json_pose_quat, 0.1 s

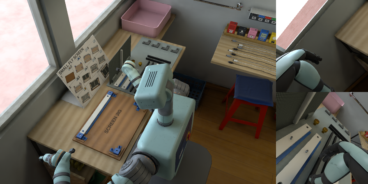R 427 -521 70, 5 6 -100, -6 -100 -7, 45, tips 13 11 104, 17 68 105, 3 69 105. L 515 252 130, 10 -1 -99, -99 0 -10, 81, tips 13 10 103, 18 -89 104, 3 -90 105. Base. Camera -143 632 1384, 28 -60 -75, -91 -42 0
{"right": {"position": [0.427, -0.521, 0.070], "rotation": [0.033, -0.999, 0.029, -0.027], "gripper": 0.045, "thumb": [0.013, 0.011, 0.104], "index": [0.017, 0.068, 0.105], "middle": [0.003, 0.069, 0.105]}, "left": {"position": [0.515, 0.252, 0.130], "rotation": [0.034, -0.706, 0.706, -0.039], "gripper": 0.081, "thumb": [0.013, 0.010, 0.103], "index": [0.018, -0.089, 0.104], "middle": [0.003, -0.090, 0.105]}, "base": [0.000, 0.000, 0.000]}

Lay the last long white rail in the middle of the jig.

{"right": {"position": [0.415, -0.548, 0.070], "rotation": [0.023, -0.994, 0.107, -0.023], "gripper": 0.046, "thumb": [0.013, 0.010, 0.104], "index": [0.017, 0.069, 0.105], "middle": [0.004, 0.069, 0.105]}, "left": {"position": [0.516, 0.252, 0.130]}}
